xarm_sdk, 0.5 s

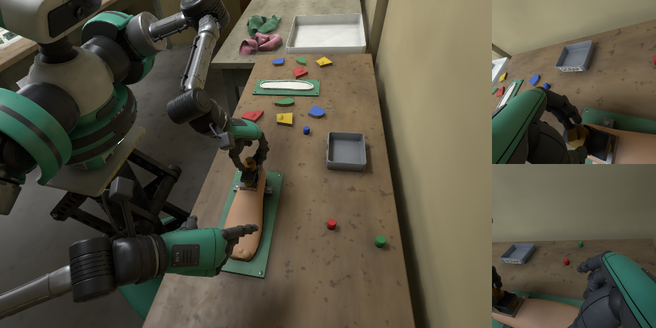R 470 -245 154, 2 77 -64, 100 -2 0, 72, tips 15 -12 123, 15 106 124, 6 43 75, -10 40 67, -21 39 59. L 475 -45 117, -2 0 -100, -71 -70 2, 29, tips 12 -25 124, 24 -70 125, 5 -68 124, -10 -42 56, -22 -42 51. Base. Camera 625 -513 595, -23 68 -70, 97 22 -11
right.set_servo_cartesian([470.2, -245.5, 153.9, 179.9, -50.1, 89.0])
right.set_gripper_position(635)
right.move_thumb(15.1, -12.3, 123.0)
right.move_index(15.4, 105.5, 123.8)
right.move_middle(5.8, 43.2, 74.8)
right.move_ring(-9.9, 39.7, 66.5)
right.move_little(-20.9, 39.4, 59.4)
left.set_servo_cartesian([474.6, -45.0, 116.7, 179.0, 0.8, -45.2])
left.set_gripper_position(256)
left.move_thumb(12.2, -25.0, 123.8)
left.move_index(23.7, -69.6, 125.1)
left.move_middle(5.4, -68.2, 124.1)
left.move_ring(-10.0, -42.3, 55.8)
left.move_little(-22.0, -41.6, 50.9)
base.move(0.0, 0.0, 0.0)

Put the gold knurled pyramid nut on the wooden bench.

right.set_servo_cartesian([470.2, -245.1, 153.9, 179.9, -50.1, 89.0])
right.move_thumb(14.9, -12.0, 123.1)
right.move_index(15.5, 105.7, 124.1)
right.move_middle(5.8, 43.2, 74.7)
right.move_ring(-9.9, 39.7, 66.3)
right.move_little(-20.7, 39.4, 59.4)
left.set_servo_cartesian([475.9, -42.8, 119.9, 179.5, -0.1, -114.4])
left.set_gripper_position(360)
left.move_thumb(14.6, -18.1, 123.8)
left.move_index(23.7, -74.1, 125.1)
left.move_middle(6.3, -74.5, 124.6)
left.move_ring(-10.0, -40.6, 61.6)
left.move_little(-21.5, -39.2, 56.5)
base.move(-0.2, 0.0, 0.0)
